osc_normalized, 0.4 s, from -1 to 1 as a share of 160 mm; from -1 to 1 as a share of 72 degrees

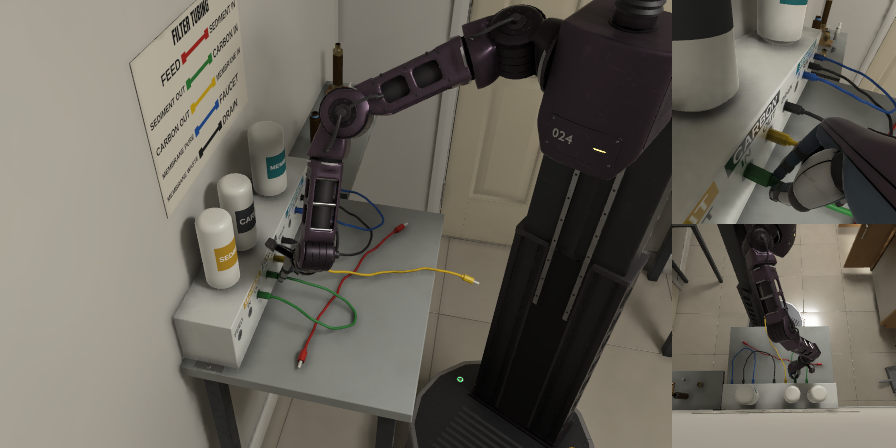R 386 -445 901, 34 -38 -86, -87 -47 -14, 0, tips 9 32 105, 13 49 106, 6 36 58, -8 35 51, -18 34 46. Base. Camera 984 239 1851, -56 -49 -67, -66 75 0

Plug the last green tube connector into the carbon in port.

[0.000, 0.000, 0.000, 0.000, 0.000, 0.000, 0.56, 0.000, -0.081, 0.006, -0.006, 0.066, 0.005, -0.001, 0.004, 0.010, 0.000, -0.001, 0.014, -0.001, -0.003, 0.006, 0.000, 0.000, 0.000]
